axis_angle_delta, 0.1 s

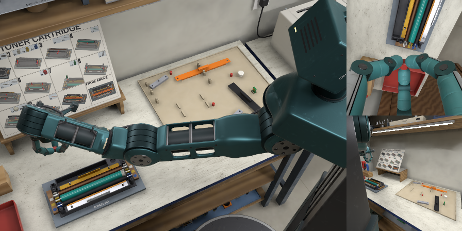R 625 245 279, 0 0 -100, -69 72 0, 7, tips 0 -11 152, 10 6 152, -11 6 151. Base. Camera 36 581 1252, 30 -51 -80, -85 -53 3

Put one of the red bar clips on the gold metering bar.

position: 0.0 0.0 -0.3; gripper: 0.0; thumb: 0.0 0.9 -0.4; index: -1.0 -0.5 -0.6; middle: 1.1 -0.6 -0.6
base: 0.0 0.0 0.0
